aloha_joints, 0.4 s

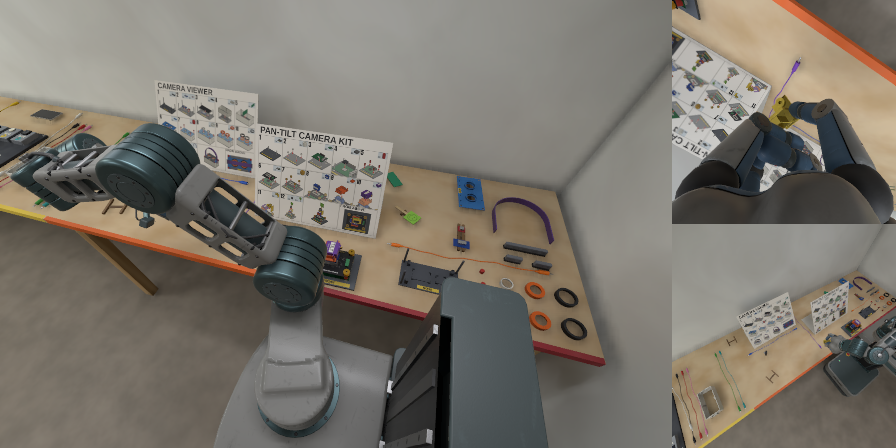R joints 71 -75 35 81 69 60 -42, 478 -324 196, -18 -47 -86, 95 -31 -3, 0, tips 0 21 129, 23 0 161, 0 -19 96, -23 0 161. Torso joints 583. Base. Head -74 50. Camera -40 89 750, 17 -61 -77, -96 -27 0
[1.245, -1.310, 0.603, 1.408, 1.208, 1.055, -0.725, 0.00, 0.000, 0.021, 0.129, 0.023, 0.000, 0.161, 0.000, -0.019, 0.096, -0.023, 0.000, 0.161, 0.583, 0.000, 0.000, 0.000, -1.299, 0.878]

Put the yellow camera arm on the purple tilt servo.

[1.364, -1.415, 0.533, 1.544, 1.251, 1.113, -0.295, 0.00, 0.000, 0.028, 0.121, 0.008, 0.000, 0.155, 0.000, -0.024, 0.098, -0.009, 0.000, 0.155, 0.582, 0.000, 0.000, 0.000, -1.298, 0.878]
